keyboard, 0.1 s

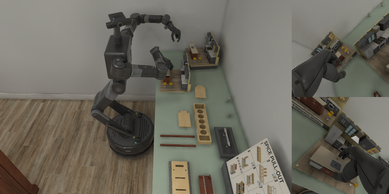R 148 1210 1626, -1 100 1, 100 1 -6, 53, tips 15 14 124, 25 81 125, 7 82 125, -10 43 56, -22 42 51. L 248 1053 1854, 0 100 0, -98 0 22, 11, tips 15 -28 124, 15 -65 125, 6 -43 75, -10 -40 66, -22 -39 60. Base. Camera 2124, -2 69 72, 100 3 0

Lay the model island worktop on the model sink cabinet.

R> a1 f4 x15
